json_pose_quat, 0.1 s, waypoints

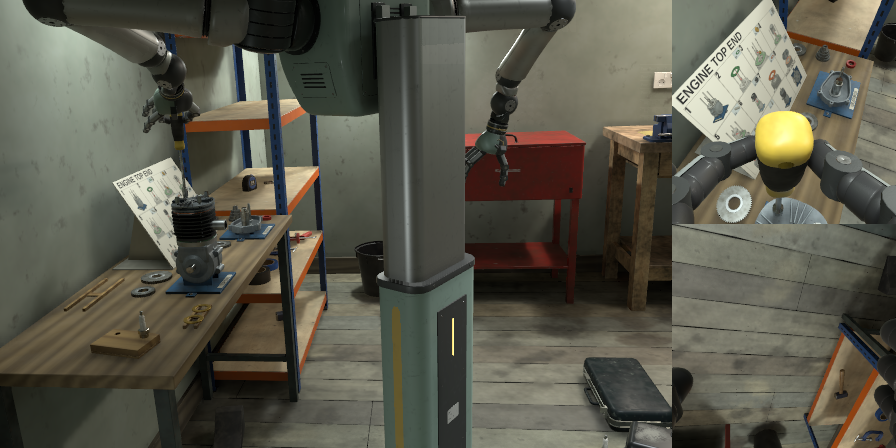R 95 -634 202, 26 5 -96, 62 76 21, 117, tips 0 -68 145, 23 67 147, 0 67 147, -23 67 147. L 590 76 444, 68 -50 -54, -61 -80 -3, 26, tips 0 22 144, 23 -78 145, 0 -22 146, -23 -78 145. Base. Camera -784 1033 596, 64 -72 -27, -76 -65 -5
{"right": {"position": [0.095, -0.634, 0.202], "rotation": [0.116, 0.340, 0.931, 0.070], "gripper": 0.117, "thumb": [0.000, -0.068, 0.145], "index": [0.023, 0.067, 0.147], "middle": [0.000, 0.067, 0.147], "ring": [-0.023, 0.067, 0.147]}, "left": {"position": [0.590, 0.076, 0.444], "rotation": [0.142, 0.829, -0.286, 0.459], "gripper": 0.026, "thumb": [0.000, 0.022, 0.144], "index": [0.023, -0.078, 0.145], "middle": [0.000, -0.022, 0.146], "ring": [-0.023, -0.078, 0.145]}, "base": [0.000, 0.000, 0.000]}

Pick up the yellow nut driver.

{"right": {"position": [0.094, -0.634, 0.202], "gripper": 0.118, "thumb": [0.000, -0.069, 0.145], "index": [0.023, 0.066, 0.147], "ring": [-0.023, 0.066, 0.147]}, "left": {"position": [0.589, 0.076, 0.445], "rotation": [0.142, 0.829, -0.287, 0.459], "gripper": 0.011, "thumb": [0.000, -0.002, 0.133], "middle": [0.000, 0.019, 0.124]}}
